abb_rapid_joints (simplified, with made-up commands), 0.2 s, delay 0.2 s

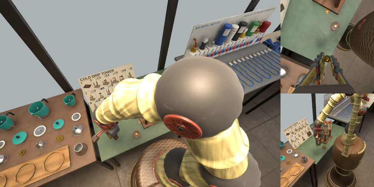R joints -37 -13 39 121 1 32 97, 308 215 208, 0 1 -100, -87 -50 0, 18. Torso joints 241. Base. Head -23 55. Camera 40 166 961, 53 -23 -82, -39 -92 0
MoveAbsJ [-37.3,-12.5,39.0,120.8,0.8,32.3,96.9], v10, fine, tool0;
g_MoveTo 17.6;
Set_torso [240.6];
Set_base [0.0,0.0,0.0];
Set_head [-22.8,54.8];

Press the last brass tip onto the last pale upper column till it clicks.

MoveAbsJ [-26.2,-20.4,32.5,124.4,0.4,43.7,82.8], v300, fine, tool0;
g_MoveTo 0.0;
Set_base [-0.1,0.0,0.0];
